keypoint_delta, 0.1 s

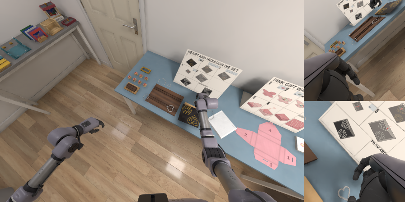R 393 804 359, -1 100 -1, 23 1 97, 19, tips 16 23 109, 23 71 110, 5 43 74, -11 40 66, -27 38 60. L -349 694 113, 0 100 0, -60 0 -80, 9, tips 15 -29 124, 22 -63 126, 5 -43 74, -11 -40 66, -27 -37 59. Base. Head -3 66. Camera 831, 0 91 41, 100 0 0

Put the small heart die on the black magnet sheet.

R501509502499500493501500502i500500500m500500500r500500500l500500500 L500500500t500500500i500500500m500500500r500500500l500499499 E499500
